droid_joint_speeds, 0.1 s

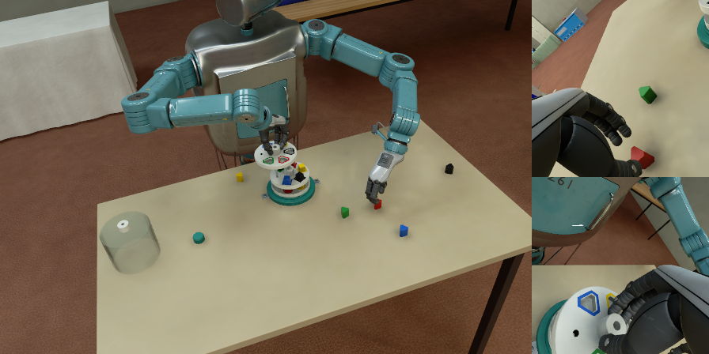R joints 111 35 -92 99 130 -72 -60, 434 -71 200, 1 0 -100, -49 87 0, 22, tips 16 27 124, 24 64 125, 6 64 125. L joints 83 38 -76 76 92 -56 -28, 612 167 53, 0 0 -100, -51 86 0, 29, tips 15 -25 124, 24 -69 125, 6 -69 125. Torso joints 235. Base. Camera 1399 -414 941, -74 23 -64, 38 92 -10

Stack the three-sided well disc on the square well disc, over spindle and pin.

[-0.03, -0.47, 0.05, -0.15, 0.09, -0.17, -0.30, 0.93, 0.000, 0.000, 0.000, 0.000, 0.000, 0.000, 0.000, 0.000, 0.000, 0.00, 0.00, 0.00, 0.01, -0.01, 0.00, 0.01, 0.70, 0.000, 0.000, 0.000, 0.000, 0.000, 0.000, 0.000, 0.000, 0.000, -0.001, 0.000, 0.000, 0.00]
